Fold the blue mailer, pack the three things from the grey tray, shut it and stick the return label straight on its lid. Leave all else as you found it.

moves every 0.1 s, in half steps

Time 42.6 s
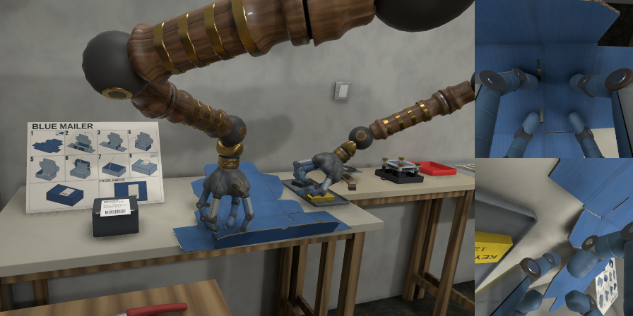C514 R560606542431573497429432479015t500500678i534500632m500534632r466500633e693500521 L493613478496600498461497408070t500545679i544500679m500456679r456500679e450503393

R518502474e513500495
Lm502493503
hold
Li506499502m502492503
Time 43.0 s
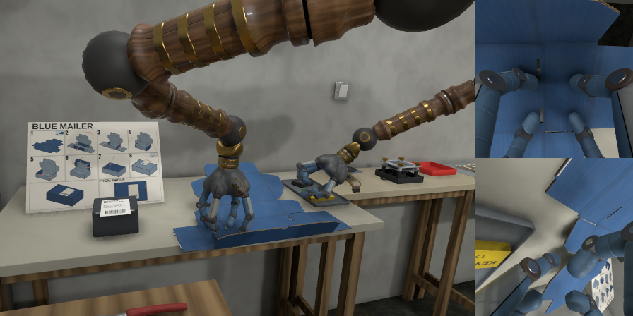C514 R561606540431573497430432478015t500500678i534500632m500534632r466500633e695500520 L493613478496600498461497408069t500545679i544500679m500456679r456500679e450503393

hold
R499496498
hold
R499498496 Lm501491503
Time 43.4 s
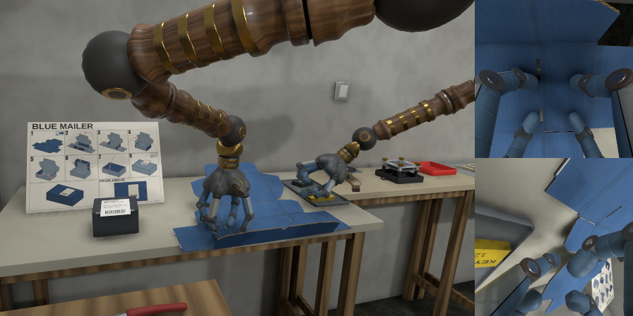C514 R561606540431573497430432478015t500500678i534500632m500534632r466500633e695500520 L493613478496600498461497408069t500545679i545500679m500456679r456500679e450503393

hold
R499498498
hold
R497502497
R480526492 Lm500490502
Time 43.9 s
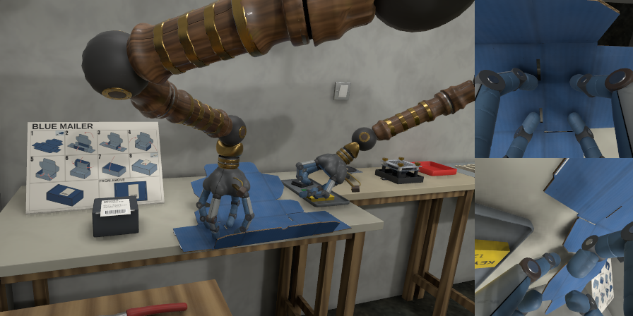C514 R560607540431573497430432478015t500500678i534500632m500534632r466500633e695500520 L493613478496600498461497408069t500545679i545500679m500456679r456500679e450503393

R464546483
R458534473
R466506466503500501500e470508507
R488474457503502503500e516510492
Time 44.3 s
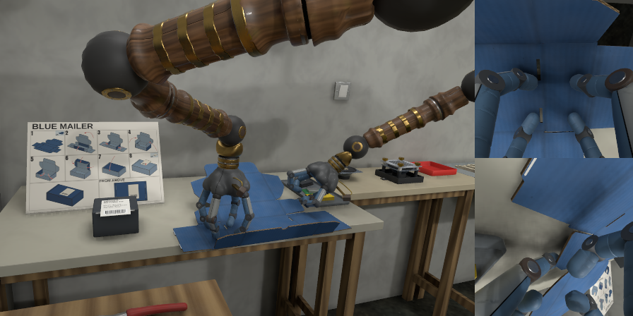C514 R552612534431572497430432477015t500500678i534500632m500534632r466500633e688504521 L493613478497600498461497408071t500545679i545500679m500455678r456500679e450503393

R508452452500506504500t500501500e549524476 Lm500491503
R504448458495516498500
R487454464490526489500
R473466472490532485500 Li506499502m499492503
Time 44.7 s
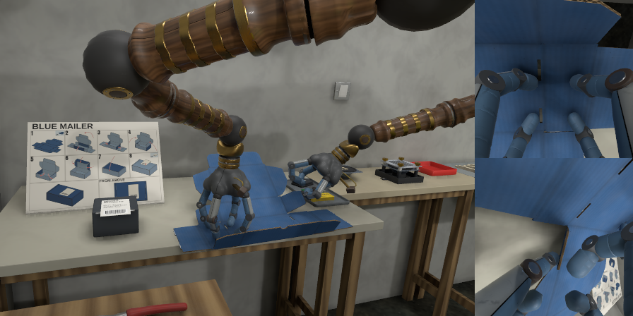C514 R552601526434575503425434491016t500499679i534500632m500534632r466500633e697513515 L493612478496600498461497408071t500545679i544500679m500454679r456500679e450503393

R463476475491532482500 Lm500493503
R456486474493532481500
R448494470496530482500t500503499
R440510469497524486500e409538508 Lm499493503
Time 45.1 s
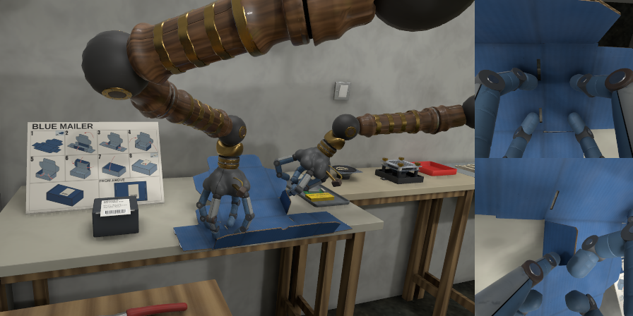C514 R542599521446583514418445513015t500500679i534500632m500534632r466500633e686524514 L493613478496600498460497408071t500545679i545500679m501454679r456500679e450503393

R436526472498518490500t500502499e408534506
R445540478500510494500t500502499
R458546484t500499500
R476536492t500500499 Lm498493502
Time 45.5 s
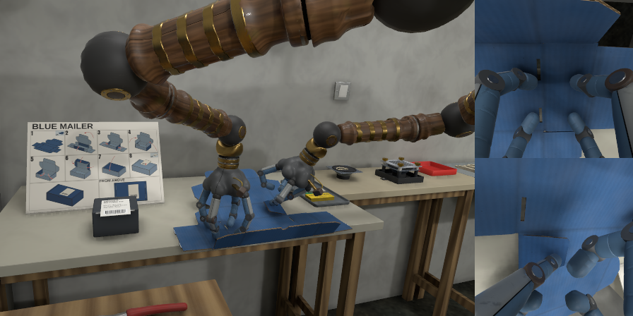C514 R532608518450585516417448519012t500502678i534500632m500534632r466500633e670531514 L493613478497600499460497408071t500545679i545500679m501454679r456500679e450503393

R492518496
R518482504t500499500 Lm498494502
R538450505501498502500t500498501
R547434511501494502500e550456515 Lm497494502
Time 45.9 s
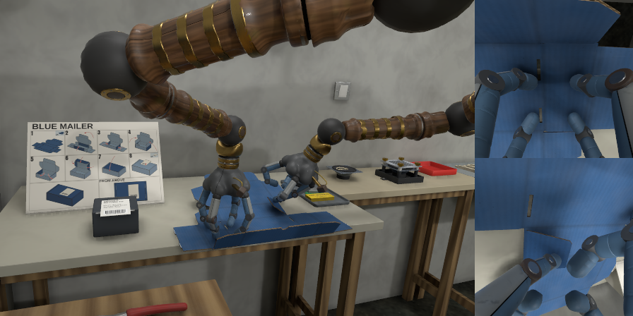C514 R536602519449585516417447517013t500501678i534500632m500534632r466500633e674530514 L493613478497600499460497408071t500545679i545500679m501454679r456500679e450503393

R543430514500494504500e549450516
R538422510500494504500t500499501e546448515
R537424497e538454511 Li505500502m497495502
R546454464495502498500e539476501
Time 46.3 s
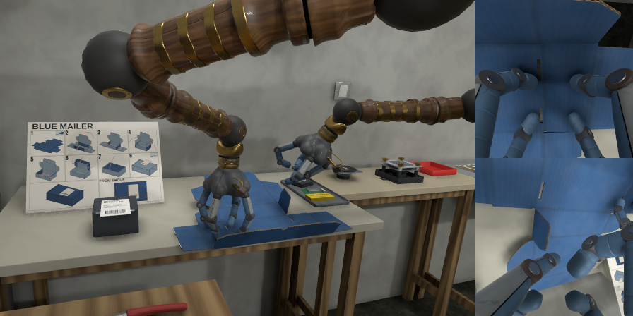C514 R545586519447584515418445515015t500500679i534500632m500534632r466500633e685519517 L493613478497600498460497408071t500545679i545500679m500455679r456500679e450503393

R558490432489506493500
R563510417488508492500
R564516413488510492500
R563518411488510490500e530520478
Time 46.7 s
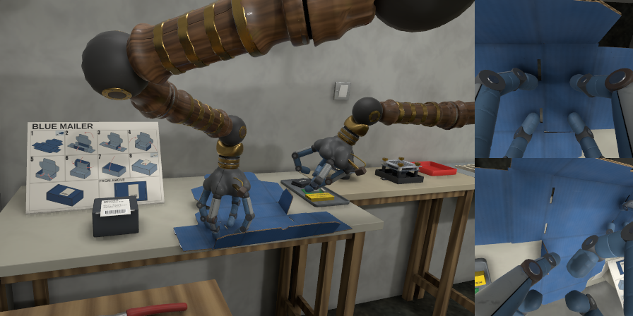C514 R559588501452587511416451525015t500500679i534500632m500534632r466500633e694523512 L493613478497600498460497408071t500545679i545500679m500455679r456500679e450503393

R564518413488508490500e528516479
R564518413488508490500e530520476
R564522413486510490500e528522473 Lm498495502
R557530419488510490500
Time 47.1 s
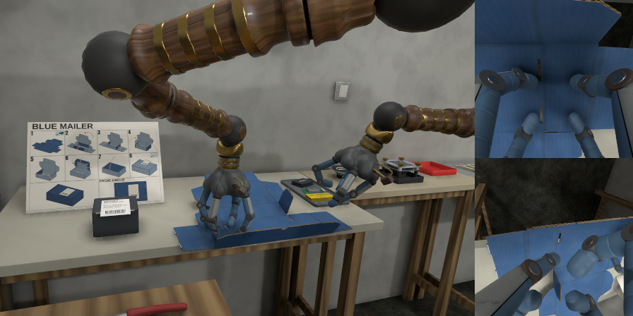C514 R573593483459591506416459535015t500500679i534500632m500534632r466500633e702527505 L493613478497600498460497408071t500545679i545500679m500455679r456500679e450504393

R546540430490508491500
R521558458493504494500 Li506499501
R497568491 Lm498496502
R483552517497498497500
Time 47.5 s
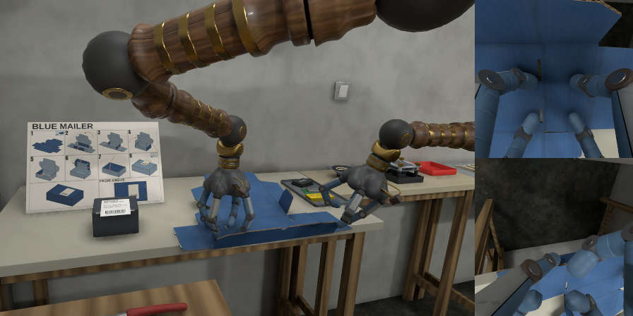C514 R576605476462592504415464539015t500500679i534500632m500534632r466500633e704534500 L493613478496600499460497408071t500545679i546500679m500455679r456500679e450504394

R479524531495498498500
R474492544490498497500
R467470549488498496500 Li504499502
R451462540488492496500
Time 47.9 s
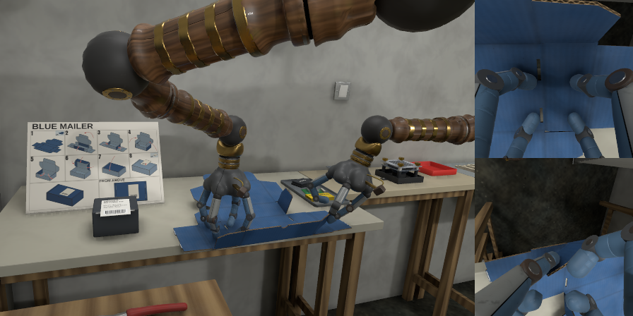C514 R570603486465593496414469540016t500498680i534500632m500534632r466500633e698531505 L493613478496600499460497408070t500545679i546500679m500455679r456500679e450504393

R438468523490484497500t500502499 Li503500502
R432480500494476502500e427478540
R434494482498468507500t500503498
R445504473501464508500t500503498
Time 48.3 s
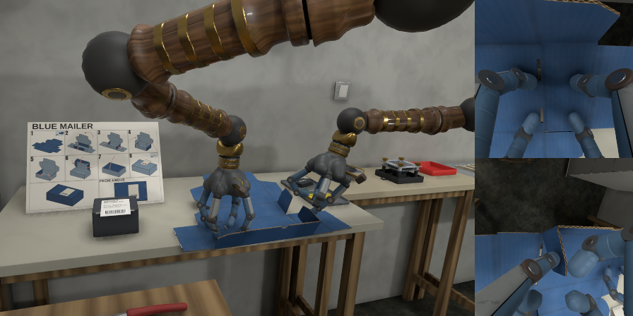C514 R555600485466593485407469522015t500499679i534500632m500534632r466500633e683526514 L493613478497600498460497408070t500545679i546500679m500455679r456500679e450503393

R460512472501464508500
R469522469503464509500 Li503500501
R475528467503464509500
R483530466505466507500 Li502501501
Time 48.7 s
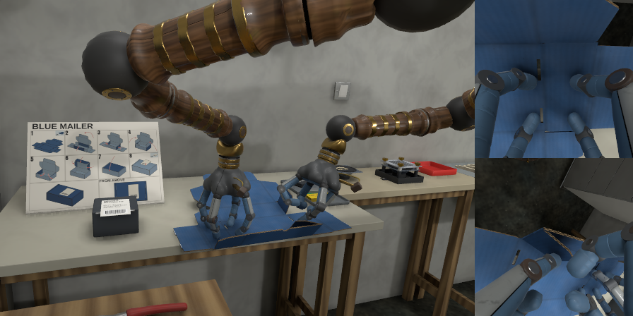C514 R548605478466591477407464495013t500501678i534500632m500534632r466500633e674526516 L493613478497600499460497408070t500545679i546499679m500455679r456500679e450503393

R491524471505474507500
R501500497501498502500t500499501
R511478524496524495500e518492502
R521470533495536493500
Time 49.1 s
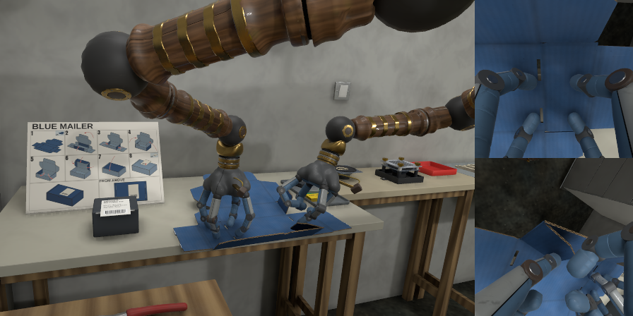C514 R549604479465591479407464499014t500501678i534500632m500534632r466500633e674526516 L493613478497600499460497408070t500545679i546499679m500455679r456500679e450504393

R526468531495538493500t500499501
R529456526497534492500 Li501501501
R527440520500528494500
R525426516500522496500 Lm499496501
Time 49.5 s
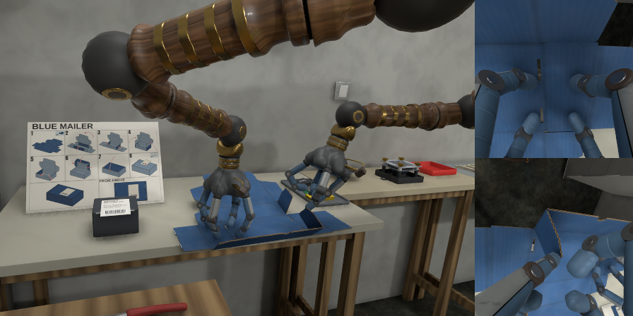C514 R555593485465592486408468523015t500500679i534500632m500534632r466500633e681524515 L493613478497600499461497408070t500545679i545500679m499455679r456500679e450504393

R521424511499518496500e516466513
R513452506 Li501502501
R503484501
Lm500496502
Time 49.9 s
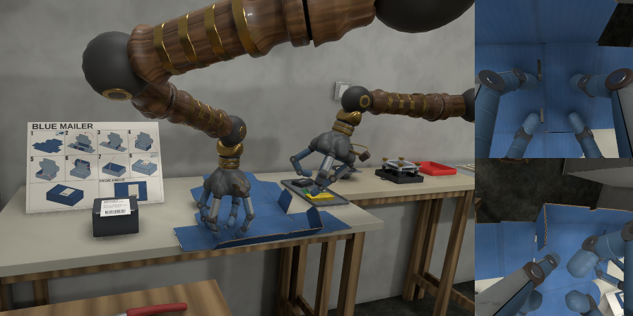C514 R557585486465593487409470528014t500500679i534500632m500534632r466500633e684519517 L493613478497600498461497408070t500545679i545500679m499455679r456500679e450504393

hold
R501500497
Lm501496502
hold
R501500497
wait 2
Li500502501
hold
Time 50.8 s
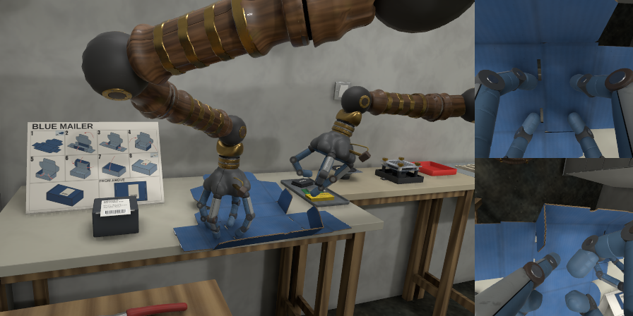C514 R558585486465593487409470528014t500500679i534500632m500534632r466500633e684519517 L493613478497600498461497408070t500545679i545500679m500455679r456500679e450504393

R510506498502510499500
R528514496506524498500
R542520493508534499500
R546522492508538499500
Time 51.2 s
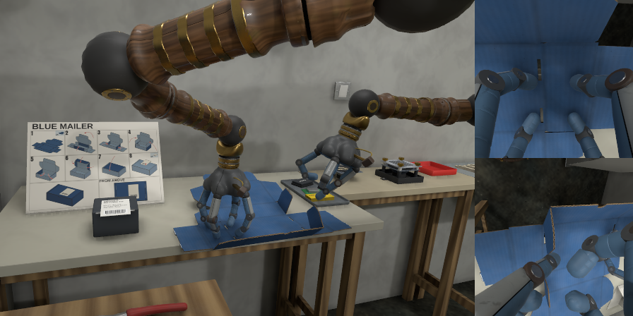C514 R563588486464593496414469541014t500500679i534500632m500534632r466500633e689523513 L493613478497600498461497408070t500545679i545500679m500455679r456500679e450504393

R544524492510538498500 Lm501496501
R542524493510536498500 Lm502496501
R542524493508536497500
R544522492508538497500
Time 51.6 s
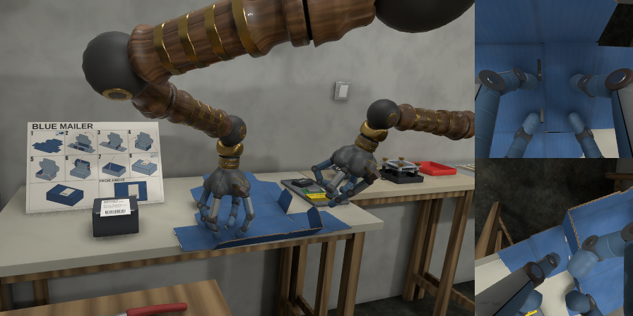C514 R573593485466593511429467562014t500500679i534500632m500534632r466500633e696532505 L493613478497600498461497408070t500545679i545500679m499455679r456500679e450504394

R543522490509538497500
R542524493509536497500 Li500503500
R542524493509536497500e510530469
R542524493509538497500e507532467
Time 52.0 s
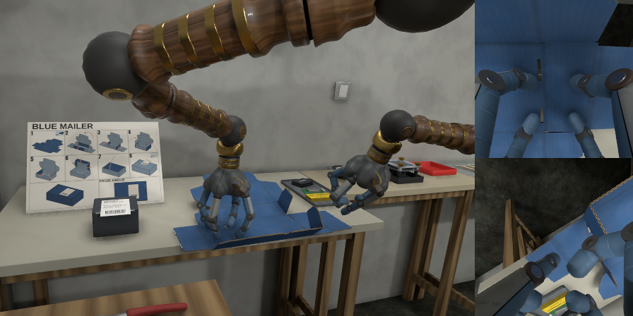C514 R582598485473593526448463577014t500500679i534500632m500534632r466500633e700540497 L493613478497600498461497408070t500545679i545500679m500455679r456500679e450504394

R538528494510536498500e506534466 Lm502496502
R535534496510536503500e510536462
R526544501511534507500e513534459 Li499502501
R514558508513532512500e512532457 Lm502496502
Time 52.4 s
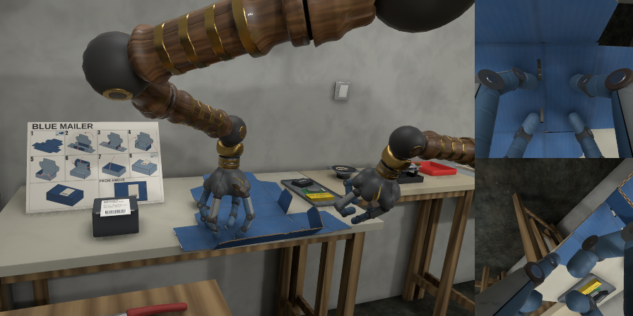C514 R590606485480590539472456585014t500500679i534500632m500534632r466500633e703548488 L493613478497600498461497408070t500545679i546500679m500455679r456500679e450504394

R502566512515530518500
R497566516517528517500 Li498502500
R492550524516520513500
R486526537512508510500
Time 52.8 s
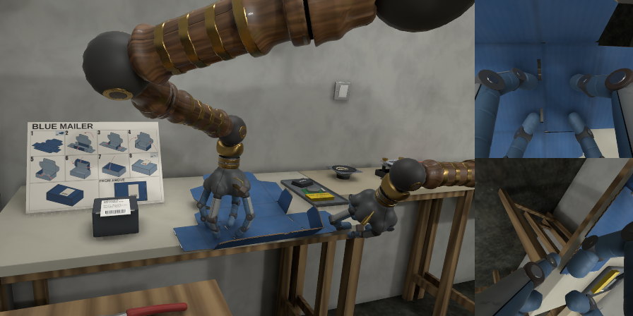C514 R589619490479582554495444583014t500500679i534500632m500534632r466500633e704554479 L493613478497600498461497408070t500545679i545500679m500455679r456500679e450504394

R482500539507502506500
R486476531503498503500 Li498502500
R488456519498492505500t500499500
R487438511492482507500
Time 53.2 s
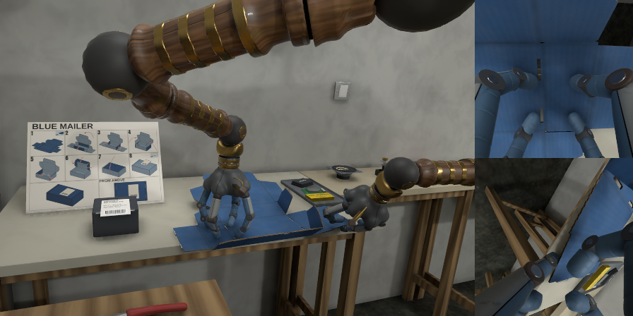C514 R586615497475580555496442582015t500499680i534500632m500534632r466500633e705553481 L493613478497600499461497408070t500545679i545501679m500455679r456500679e450504394

R482432504487474511500t500499500
R479438501484472514500t500502499e538436539 Lm503496502
R474444499482470515500t500503498
R465446498482470515500
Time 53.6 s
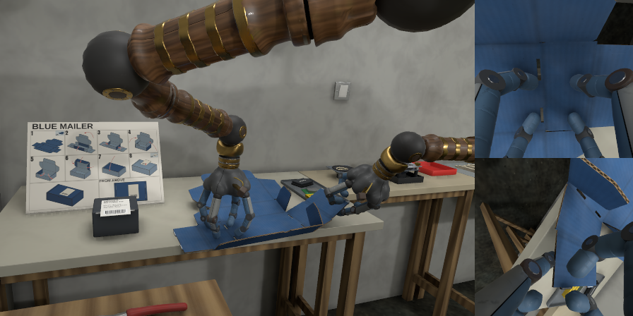C514 R581602497458582539484451586016t500498680i534500632m500534632r466500633e712540489 L493612478496600499461497408070t500545679i544501679m500456679r456500679e450504393

R457446494483476517500t500503498 Li499501501
R449448489483480517500 Lm503495502
R442454483485484516500 Li499500501
R437464481486490514500t500502499e467494527
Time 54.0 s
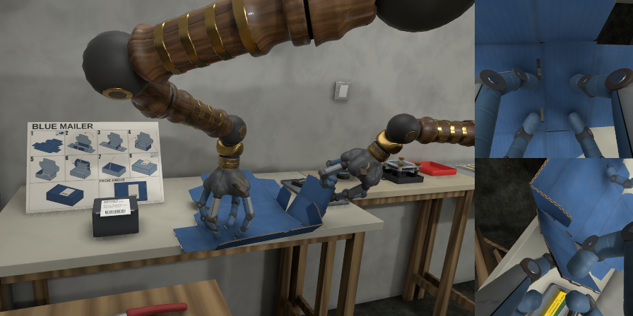C514 R570591494444580522476459588014t500500678i534500632m500534632r466500633e712533495 L493612478497600499461497408070t500545679i544501679m500456679r456500679e450504393

R450478480488494509500
R476490481492496503500
R512502485497498497500 Li500500501m503495501
R549512488501500491500t500499501 Li500499500
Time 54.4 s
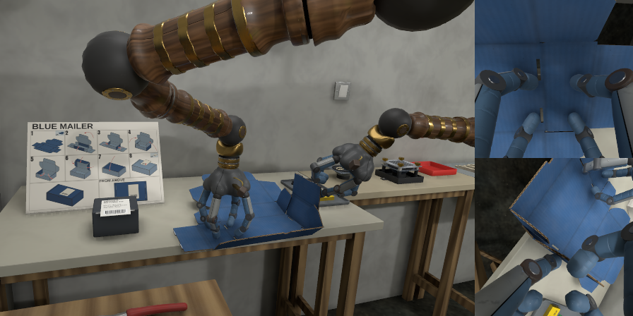C514 R564588491442580515474464590012t500502677i534500632m500534632r466500633e708533498 L493613478497600498461497408070t500545679i544500679m500455679r456500679e450503394

R574520486501502487500 Li501500500
R580526479499502485500t500498501
R568502477496500484500e530462506
R549456484490498480500e502438540 Lm503496502
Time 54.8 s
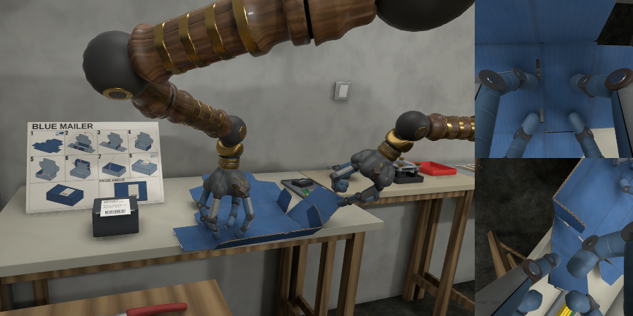C514 R581592487450585515472467590014t500500678i534500632m500534632r466500633e718527495 L493613478496600498461497408071t500545679i544500679m500454678r456500679e450504394

R528422494485498476500e472422568
R511408502482498475500e450416578
R479426512485498476500e420432583
R435462526486498480500e382458580 Lm503496502
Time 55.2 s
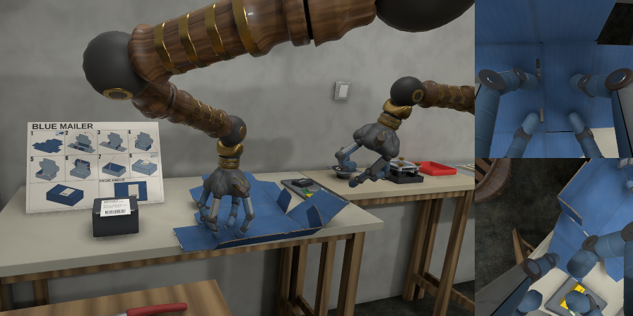C514 R584575487465594505466483593014t500500678i534500632m500534632r466500633e709511510 L493613478496600498461497408071t500545679i545500678m500455679r456500679e450504394

R404490535489498481500
R395504539490498485500
R397508538491498486500
R399508539491498486500e375488531 Li500499501m502496502
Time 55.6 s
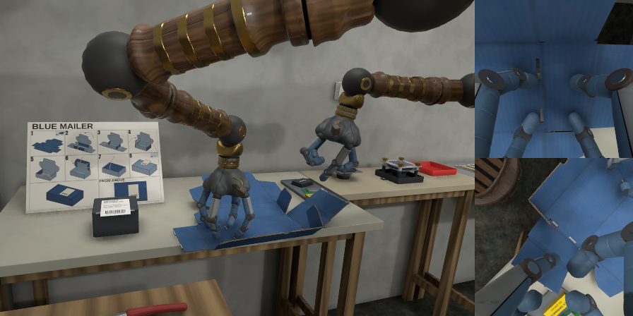C514 R562576495478597496463496593014t500500678i534500632m500534632r466500633e679508522 L493613478497600498461497408070t500545679i545501679m501455679r456500679e450503394

R424506530495498491500e405486520
R464502513499500496500
hold
hold
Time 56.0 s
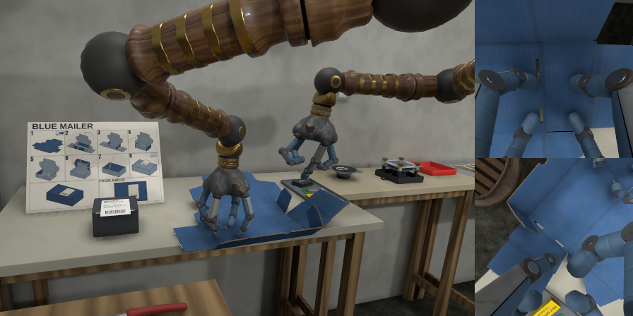C514 R552577499483598492463501593014t500500678i534500632m500534632r466500633e666506525 L493613478497600499461497408071t500545679i545500679m501455679r456500679e450503393

hold
Lm502497502
R500500500 Lm502497502
R501500502
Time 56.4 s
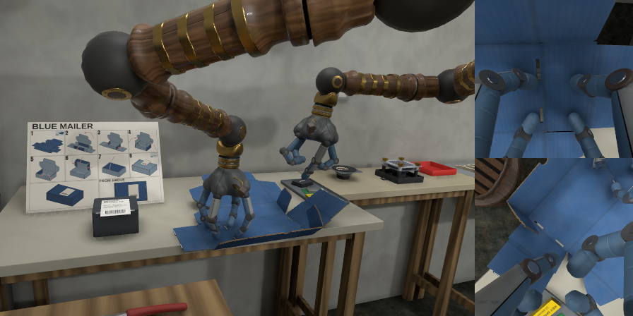C514 R552577499482598493463500593014t500500678i534500632m500534632r466500633e667506525 L493613478496600499461497408071t500545679i545500679m500455679r456500679e450503393

R501500502
hold
hold
Rt500499501i501500500m500500501 Lm501497502
Rt500484507i505500513m500504514r496500513
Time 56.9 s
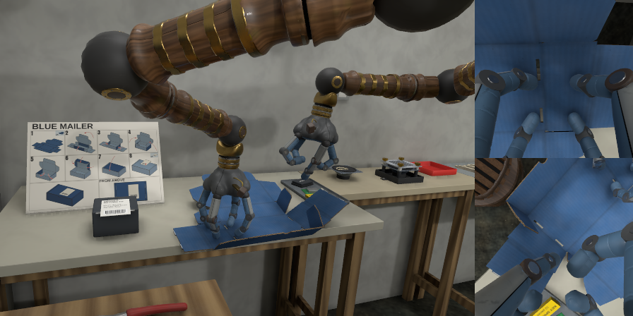C514 R552577500482598493463500593016t500499679i534500633m500535633r465500633e667506525 L493613478496600499461498408071t500545679i545500679m500455679r456500679e450503393

Rt500448513i524500537m500524537r476500537
Rt500421508i555500545m500555545r445500545
Rt500414494i568500530m500568530r432500530 Lm501497501
Rt500445489
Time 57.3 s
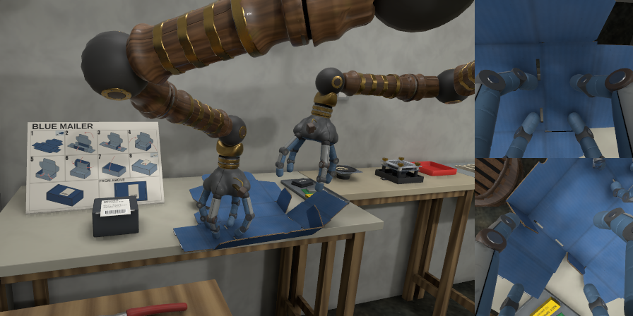C514 R552577500482598493463500593168t500408686i596500681m500596681r404500681e667506525 L493613478496600499461498408070t500545679i545500679m500455679r456500679e450503393

Rt500473491i525500498m500524498r476500498
Rt500489495m500507498 Li501499501
Ri503500499
hold
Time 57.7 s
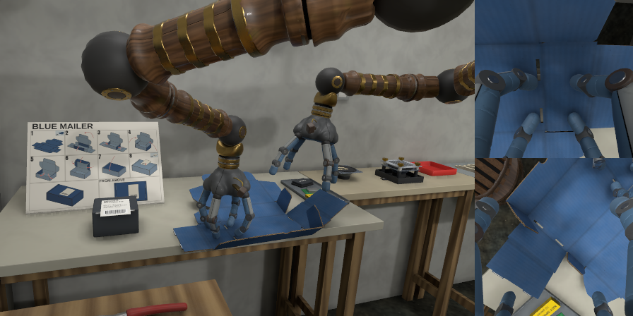C514 R552577500482598493463500593195t500391679i610500679m500609679r391500679e667506525 L493613478497600499461497408071t500545679i544500679m500455679r456500679e450503393

hold
R493506498t500508500i496500500m500496500r504500500
R486514497t500513500i490500500m500491500r510500500 Lm501498501
R483516495t500512500i488500500m500488500r513500500
